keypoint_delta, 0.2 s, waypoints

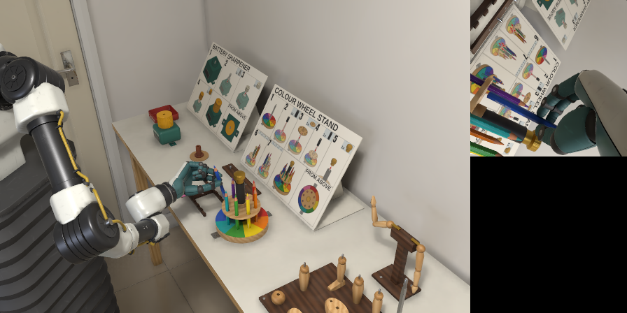R -88 784 1071, 100 4 8, -8 -7 99, 7, tips 16 35 124, 24 58 125, 7 56 125, -10 40 64, -21 39 57. Base. Camera 1746, -3 55 83, 100 5 0

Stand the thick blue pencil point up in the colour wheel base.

R502506502499497505501499492t500503499i500499500m500498499r500500500l499500501 B500500500
